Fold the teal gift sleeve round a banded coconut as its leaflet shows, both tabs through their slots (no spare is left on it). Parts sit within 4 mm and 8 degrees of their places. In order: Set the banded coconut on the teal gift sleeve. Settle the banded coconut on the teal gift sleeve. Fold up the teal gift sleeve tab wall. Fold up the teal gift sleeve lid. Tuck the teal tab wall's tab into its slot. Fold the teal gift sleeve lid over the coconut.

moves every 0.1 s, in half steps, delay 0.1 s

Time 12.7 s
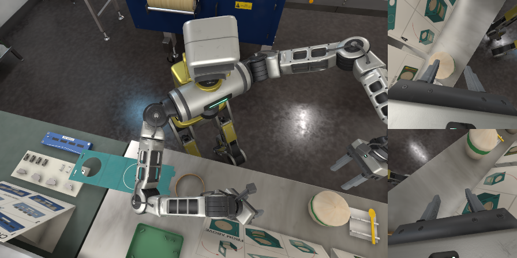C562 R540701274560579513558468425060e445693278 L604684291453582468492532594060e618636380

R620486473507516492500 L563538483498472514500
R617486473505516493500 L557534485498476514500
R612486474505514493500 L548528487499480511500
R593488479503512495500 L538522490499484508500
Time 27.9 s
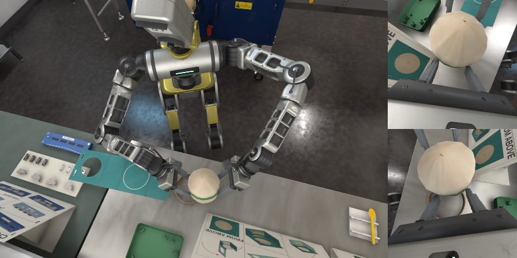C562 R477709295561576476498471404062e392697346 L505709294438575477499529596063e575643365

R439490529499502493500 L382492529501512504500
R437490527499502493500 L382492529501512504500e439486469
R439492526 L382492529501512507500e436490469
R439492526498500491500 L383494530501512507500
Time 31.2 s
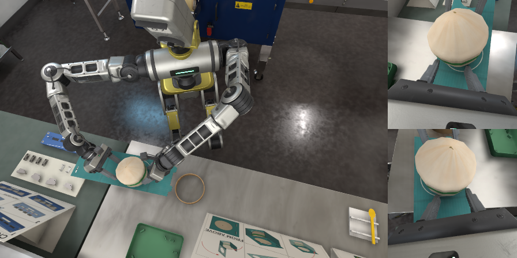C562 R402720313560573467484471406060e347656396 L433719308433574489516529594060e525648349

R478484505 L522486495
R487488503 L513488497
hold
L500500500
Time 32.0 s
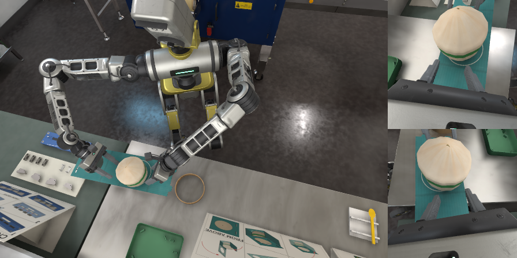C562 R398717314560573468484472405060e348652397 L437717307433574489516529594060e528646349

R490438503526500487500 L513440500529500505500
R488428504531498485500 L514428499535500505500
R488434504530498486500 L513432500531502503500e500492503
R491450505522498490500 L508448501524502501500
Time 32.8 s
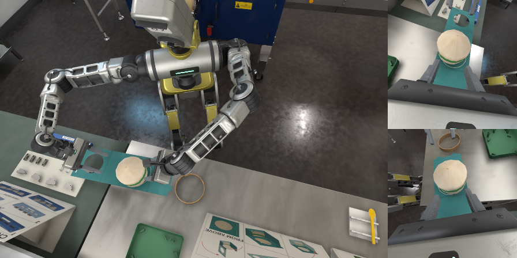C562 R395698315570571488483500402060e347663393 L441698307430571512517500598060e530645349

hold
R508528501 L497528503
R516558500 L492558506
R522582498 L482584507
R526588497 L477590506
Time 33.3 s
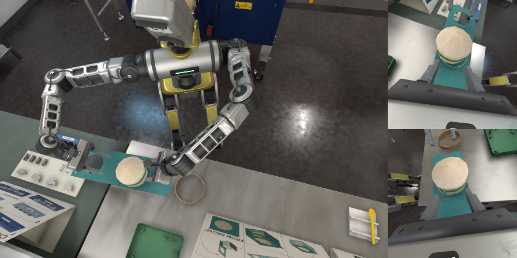C562 R397704315570571488483500402060e347663393 L440704308430571513517500598060e530649348

R527574496 L474576506
R527550496 L473550504
R527526496 L473526504
R526512494 L475510504
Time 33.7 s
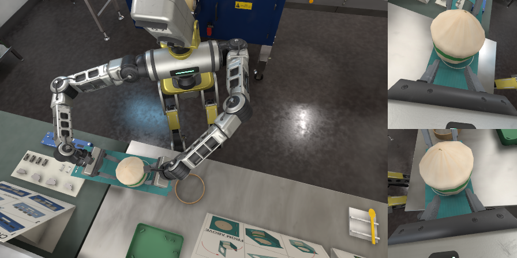C562 R403719314570570488483500401060e348673391 L434720309430571513518500598060e524659347

R525504496 L475504504
R527500496 L473500509
R527496496 L470496511
R527492496 L470492511
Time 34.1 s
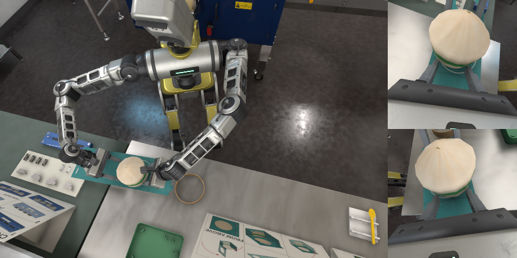C562 R405721314568572488483500402063e349676390 L432721309432572512517500599063e521660347

R527480499 L470480514
R527468501 L471468515e488478504
R527468501 L470466517e488480504
R526478500 L470476514501500507507
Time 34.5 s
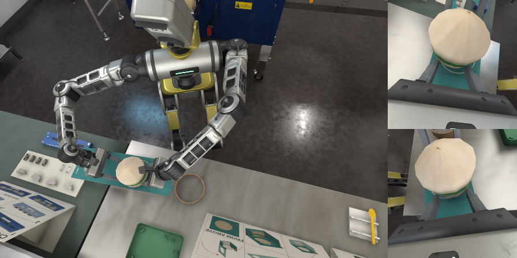C562 R405719313567573488482500402063e349675390 L432719308433573512517500599063e521657348

R527488499 L470486514
hold
hold
R526494500
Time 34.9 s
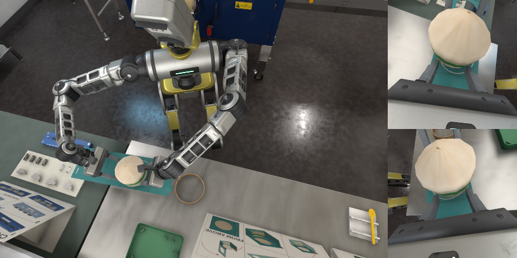C562 R405716313567573488482500402063e349675390 L432717308433573511517501599063e521655348

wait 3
R529494507 L473490524
R534492516 L477488532
R535490521 L479486535
R535488518 L478486533
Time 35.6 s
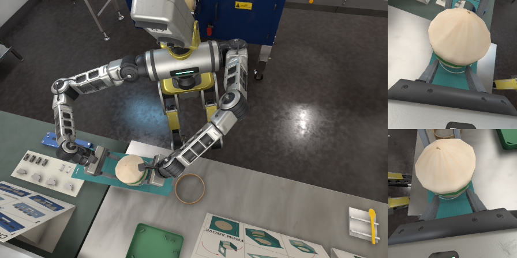C562 R406716315567573488482500402063e348672391 L433716310433573511517501599063e522654348

L474488526
R527494504
hold
hold
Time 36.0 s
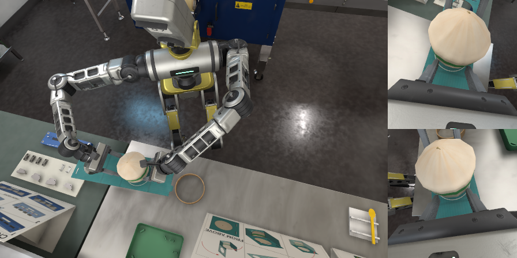C562 R407715317567573488482500402063e348668392 L434716312433573511517501599063e525652348

hold
R527502499 L471502515
R527512499 L473510514
R527516499 L472514513
R526514500 L470512514
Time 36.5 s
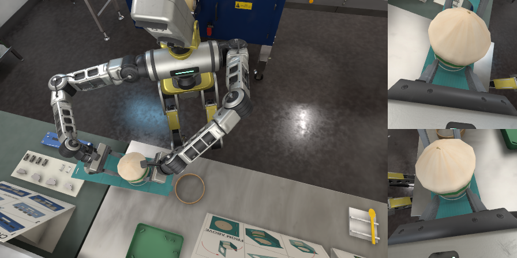C562 R407717317567573488482500402063e348669392 L434717312433573511517501599063e525653348

R527512501 L471510515
R526510500 L471506515
R517504499 L479498512
R510498500 L488494507
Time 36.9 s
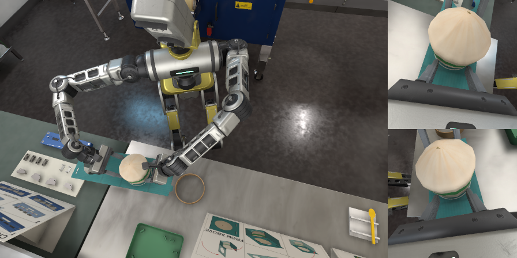C562 R407720317567573488482500402063e348671392 L434721312433573511517501599063e524656347

R502494499 L498492504
R493492498 L506492501
R480492501 L514496499
R466494509500500500497 L523496497
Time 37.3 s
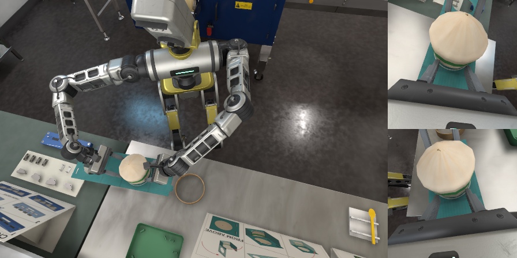C562 R407720317569571488483500402060e348670392 L435720312431571512517500599060e526657347

R452496523500500503500e500408510 L533494499500500497500
R440498538502500506496 L542496502501502494491
R431498551502502509500 L553500511498502488500
R426498557500502510496 L559504522497502484494
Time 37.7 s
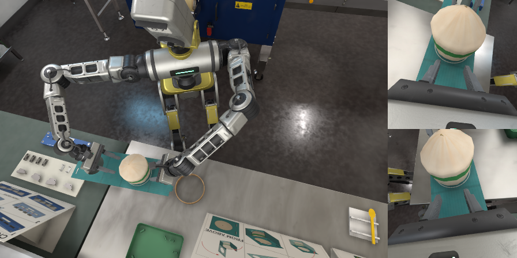C562 R397719322568572488483500402053e348654394 L441719312432572512518500598051e531654347

R425500563502502512500 L560504524496504483500
R427504562503502510500 L558508520496504483500
R433508551505502509500 L547514514497502487500e518472509
R443514541503502507500 L536520507499502493500e514490504
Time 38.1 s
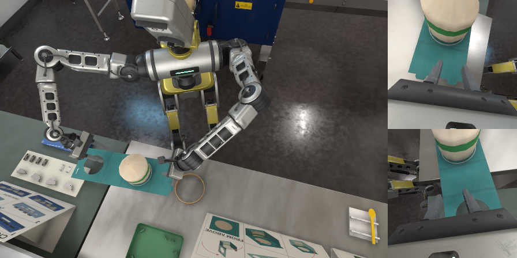C562 R381720334562577487481499402049e351638402 L454720316441580512520500598045e538647349

R456522525 L526520500
R472524513500500503497 L517518499
R487516503 L507510499
hold
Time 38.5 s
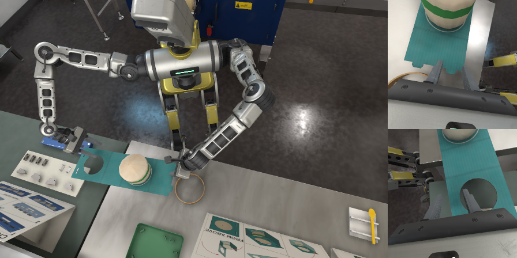C562 R371723340559580487480500402046e351637404 L460724317444582512520500598045e541646350

hold
L500500500
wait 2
R500510500500500500495 L500510500500498500493
R500518500500498500491 L498518501500498500490
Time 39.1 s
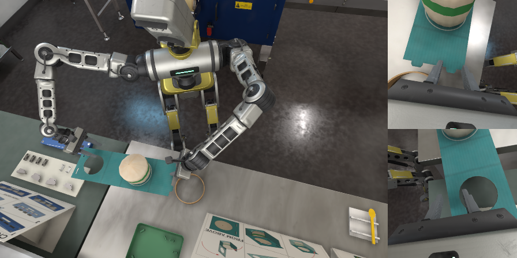C562 R371724340559580487480500402046e351637404 L460725317444582512521500598045e541646350

R499518498 L500518503
R499512498500500500496 L500512500500500500496
R500508500 L500510500
R500506500 L500512500
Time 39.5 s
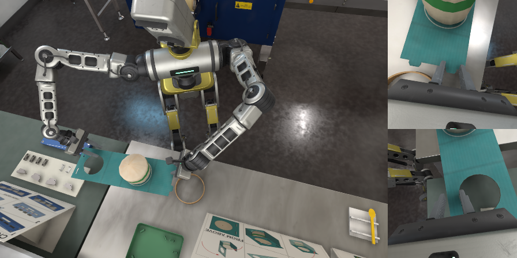C562 R371727340559580488480500402033e350640403 L460727317443582511520500598032e541648349

hold
hold
R499500498500500500497 L500512500500500497496
hold
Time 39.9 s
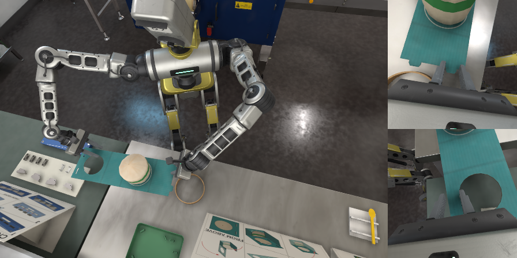C562 R371728340559580488480500402033e350640403 L460727317443582511520500598032e541648349

R500500500502500499496 L500512500499500498495
hold
hold
R502500499500500500493 L500512500502500499495
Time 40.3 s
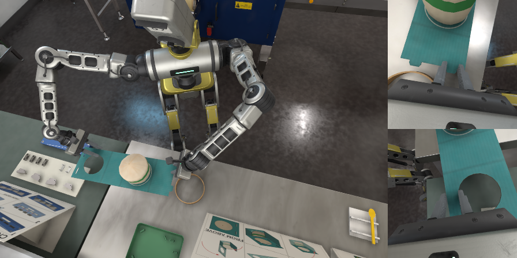C562 R371728340559580488480500402028e350640403 L460727317443582511520500598026e541648349

hold
R502498499501500502500 L500510500499500498494
R502482499502500509500 L500496500
R504462499504500517500 L497478500
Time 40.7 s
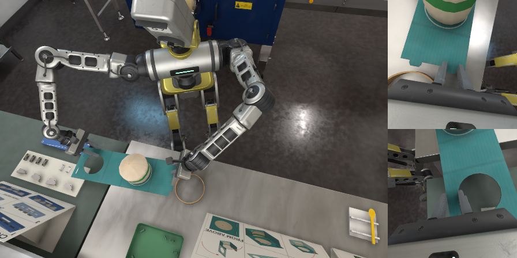C562 R371728340559580488480500402027e350640403 L460727317444582511520500598025e541648349

R510442497505500529500 L493460501
R516434495506500533500e544416498 L488452502
R523432494506500533500e554412490 L483452504
R531434493506500533500e560418488 L478456505
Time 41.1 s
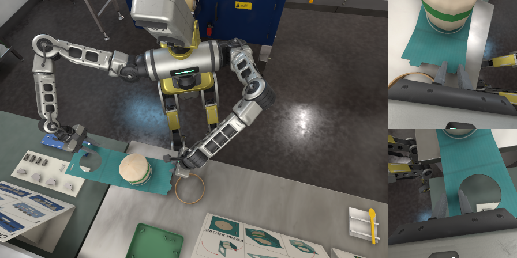C562 R373717340542590492480500402027e357626404 L459721317445583511520500598025e541644350

R538438490506500533500e556434490 L474458506501500502500
R544444490506502533500e548450492 L471462505
R548448490506502533500e542460489 L465466508
R552452489506500533500e541466480 L463470509
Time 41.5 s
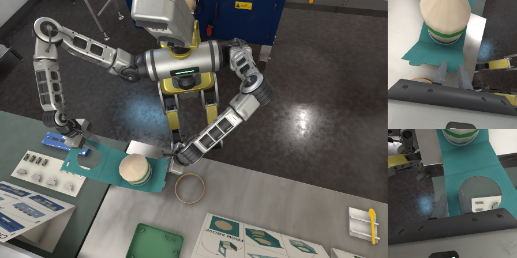C562 R380704338517599497481500402027e369611401 L454712318444582511520500598025e538639352

R557460488507500531500e540472470 L461476509
R556468486505500529500e538478464 L461480509
R537482491502502519500e524490476 L474488506
hold
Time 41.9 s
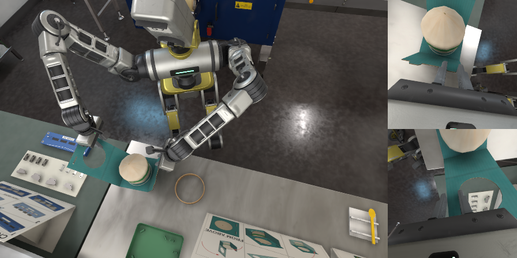C562 R391694336491600502481500402027e379604395 L446706320444582511520500598025e532636352

hold
hold
R516494495501500507500e510496487 L490498503
R529488492501500514516e516494475 L481494505500500500519
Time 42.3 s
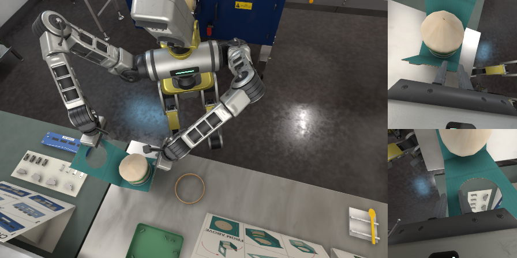C562 R393694336488599502481500402027e380604394 L445705320444582511520500598025e531636352

R523492494502502512500e511498478 L483496504
hold
hold
R496500498499500498506 L503500500
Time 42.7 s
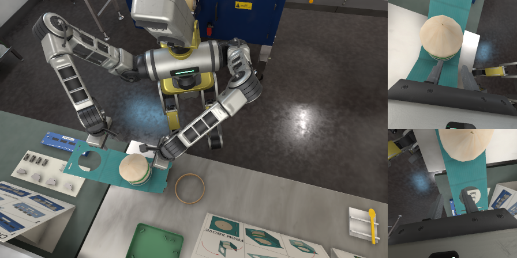C562 R397692335481598504480500402043e382603390 L442705321444582511520500598044e529635353

R478502498497500490500e450530517 L509502498501500504500
R453502496496500480508e402566535 L516502495501500507493
R433506497495500471500e382600551 L522502490502500509500
R423508497494500467508e402602556 L531504488503500510489
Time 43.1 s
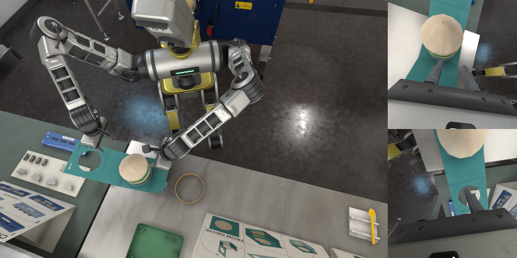C562 R392692334489599502480500402057e372610394 L444705320442581512520500598042e532636352

R422508496494498464500e430586554 L540506486504500515500
R419506496494498464508e456568544 L544506485504500517493
R419506496492500465500 L547506482504500517500
R419508496492500465509 L549506481504502517491
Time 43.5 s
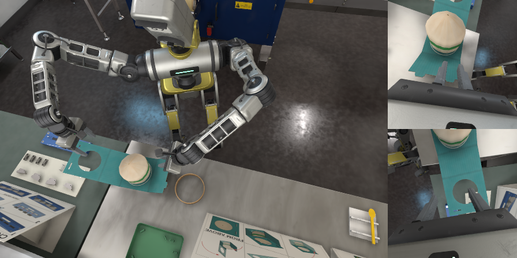C562 R376694333515599497481500402073e355629405 L452706317434574513519500598024e543642351

R422510496494500467500 L545510476503502516500
R425516496494500467511 L539520471503500513492
R428522497492500465500 L526528466e510538497
R432528496494500464511 L517534463501500504495e491534492
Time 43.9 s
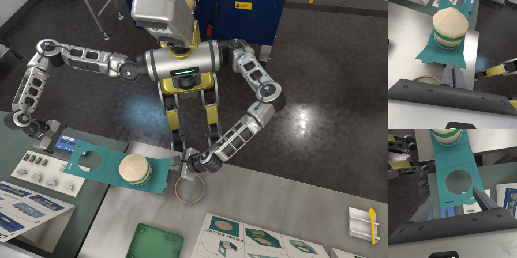C562 R359696332540591492480500402093e350640408 L461708312426566515520500598005e552651351

R435536493494500464500 L502540470
R442544492494500467505 L492544481500500500500
R459562494494500474500 L487538493
R478578495496500483500 L484530500
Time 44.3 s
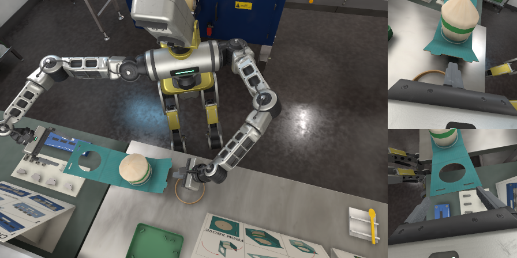C562 R346703331563576487481500402109e347654400 L463716306425564515520500598000e549659349

R495572497 L487524503
R503552497 L490516503
R504526499500502500500 L494508502
hold
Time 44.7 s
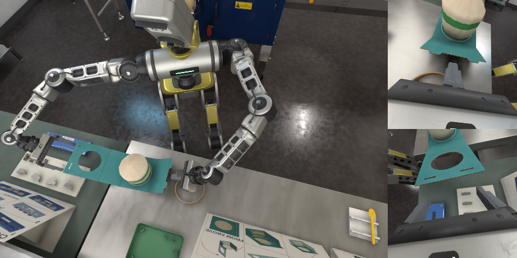C562 R343717330569571486481500402109e347663395 L460722306425564515520500598000e547662348

hold
R500500500
hold
hold
hold
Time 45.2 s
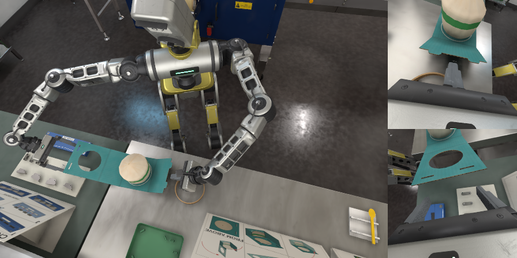C562 R344719330570570485480500402109e347663395 L460722307425564515520500598000e547662348

R516490497 L488500502
R532478495 L477500506
R539460494 L472494507
R536448494 L475488504
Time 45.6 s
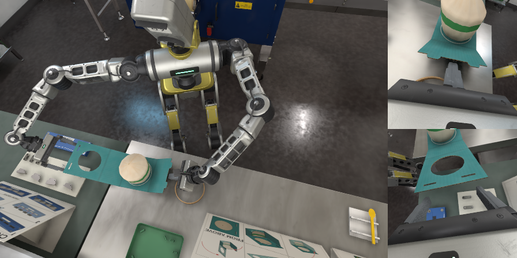C562 R348715329569571486480500402109e347660396 L457722307425564515520500598000e545662348

R533438494500500500500 L481482502
R533434494 L484480503
R542426492 L484480505
R555420489 L483482504
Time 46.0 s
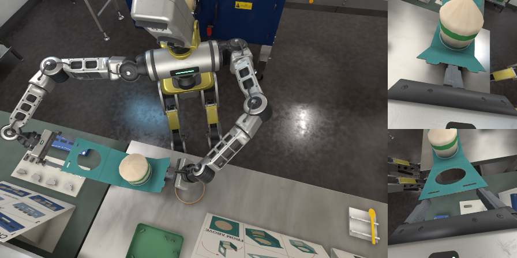C562 R356702328569571486480500402109e347653400 L453718308425564515520500598000e543660348

R566420486 L483482504
R573426485 L480482504
R579434483 L478484505
R586442482 L478486505
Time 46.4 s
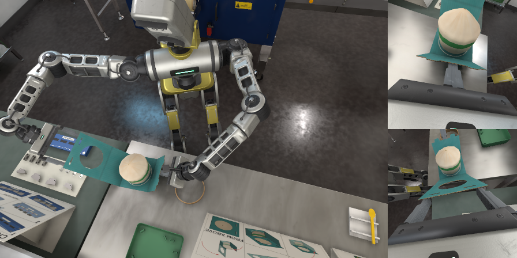C562 R370686325569571486480500402109e348648403 L448714309425564515520500598000e540658347

R592454480 L478490505
R595462480e499510480 L477492506
R592472480e500512474 L477492506
R586482482 L478494505
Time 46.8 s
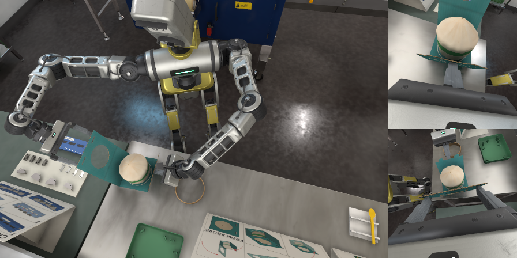C562 R390676321569571486480500402109e348649400 L444712310425564515520500598000e537657347

R579492483 L481496502
R569496483 L484498503
R560500485498500501500 L491498502
R554506487
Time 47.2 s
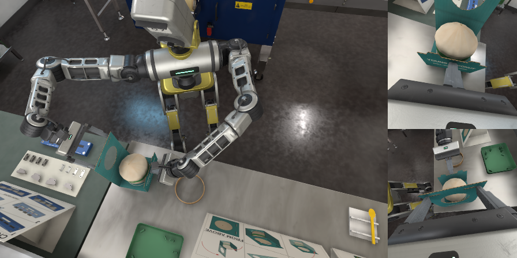C562 R405674318569571486480501402109e349647395 L440711311425564515520500598000e534656347

R551514490498500501500 L497500500
R548520490501500502500 Le496494501
R550524488501500502500
R551532490500500503500
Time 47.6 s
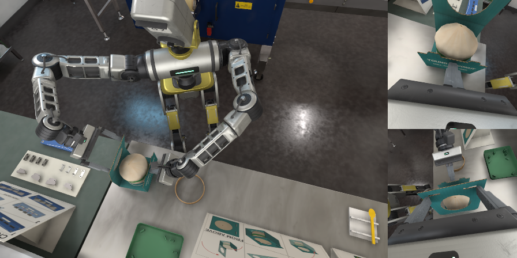C562 R416678315567573486480500402109e352640391 L440711311425564515520500598000e534656347

R549538491500500503500
R544544490501500504500
R537550491501500504500
R531554493500500503500 L500500500
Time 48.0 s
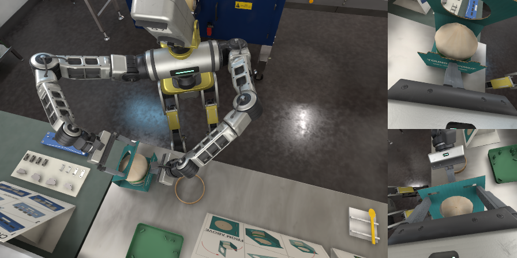C562 R427686313565574487480500402109e356634384 L440711311425564515520500598000e533656347

R522552495500500503500
R513548497500500503500
R509540498500500503500
R504532499500500503500
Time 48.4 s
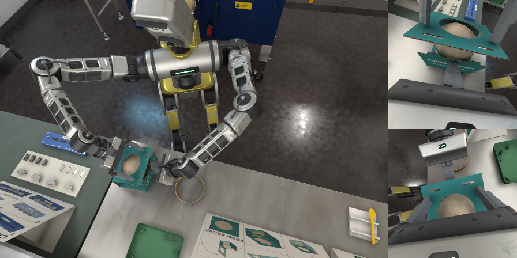C562 R431697312564576487480500402109e359634378 L440711311425564515520500598000e533656347

R502518499
hold
hold
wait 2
R498502501 L498500501
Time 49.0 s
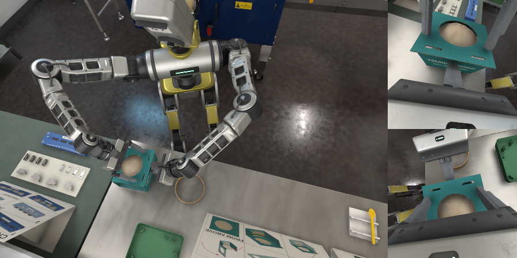C562 R431700312563576487480500402109e360634377 L440711311425564515520500598000e533656347

R497504500 L496500501
R496504501 L494500502
R496504501 L494500502
R497506500 L496500501
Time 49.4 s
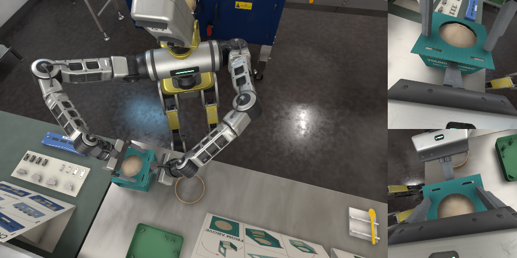C562 R431701312563576487480500402109e359634377 L439711311425564515520500598000e533656347

R500508500 L497500500
R500508500
R500510500
R500510500
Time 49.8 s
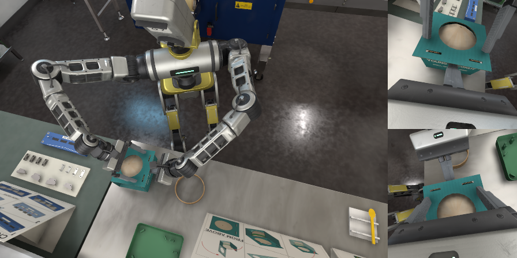C562 R431702312563576487480500402109e359635377 L439711311425564515520500598000e533656347

R500510500
R500508500
R500508500
hold
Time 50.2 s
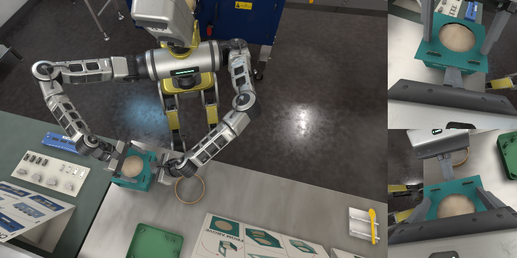C562 R431704312563576487480500402109e359636376 L439711311425564515520500598000e533656347

hold
R497490500 L513496497500500500512
R493474503 L529488495500500500538
R482456509 L540474499
R471448518 L542464507500500500527
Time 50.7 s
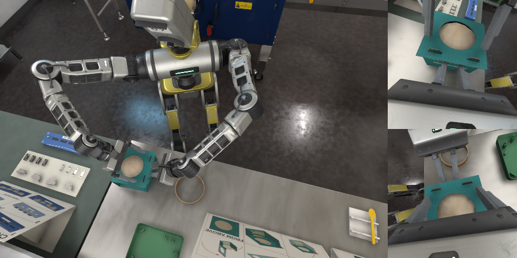C562 R430701313563576487480500402109e359635377 L441710310425564515520500598038e535655347

R455446531 L535456515
R444450542e468524569 L531452519500500500527
R441452545 L529450523
R444456542501500502500e482516563 L530452522502500499519
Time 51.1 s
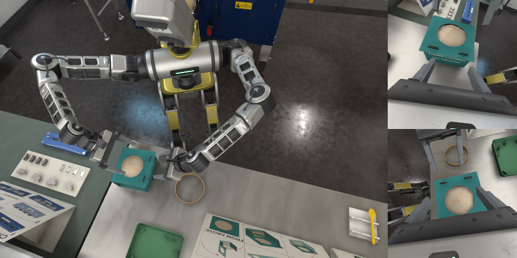C562 R421690319563576487480499402109e353638389 L449701313425564515520500598091e544648350

R454466535e492502550 L525458518
R466474528 L520466515500502500500
R481486515 L510480510
R494496505 L505492503
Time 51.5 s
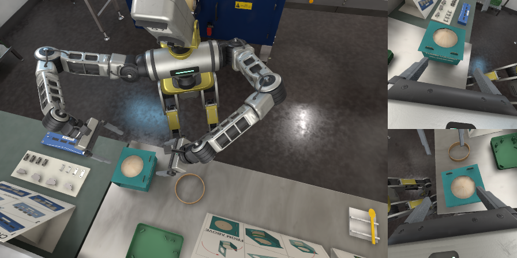C562 R411682326563576487480500402109e350640401 L455692317425565515520500598110e551641353

hold
hold
hold
hold
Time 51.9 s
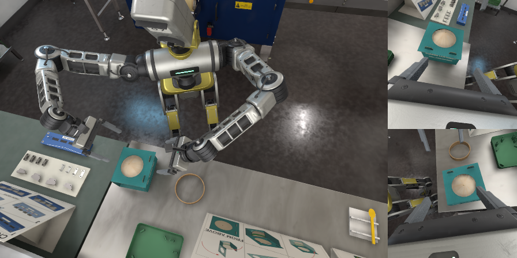C562 R411682327563577487480500402109e350640401 L455691318425564515520500598110e551641353

hold
hold
hold
hold
